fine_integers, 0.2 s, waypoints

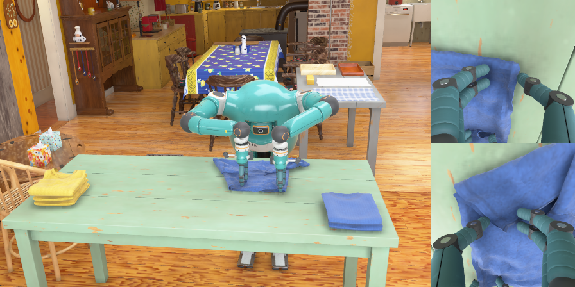R 565 -56 804, -1 0 -100, -100 1 1, 40, tips 0 -29 146, 12 28 147, -12 28 147. L 612 110 806, -3 1 -100, 100 0 -3, 40, tips 0 29 145, 12 -28 147, -12 -28 147. Base. Camera 2356 140 1661, -92 -16 -35, -15 99 -4
56515,-5566,80396,22071,-22207,-57,4001,0,-2878,14551,1152,2841,14678,-1151,2825,14682,61152,11049,80565,-22011,-21973,263,4043,0,2938,14540,1152,-2830,14656,-1151,-2801,14660,0,0,0

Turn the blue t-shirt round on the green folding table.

56506,-5565,80372,22075,-22206,-56,2040,0,-1457,14146,1152,1778,14422,-1152,1761,14427,61152,11050,80591,-22032,-22003,247,4086,0,2950,14546,1151,-2804,14626,-1152,-2811,14699,-35,32,1
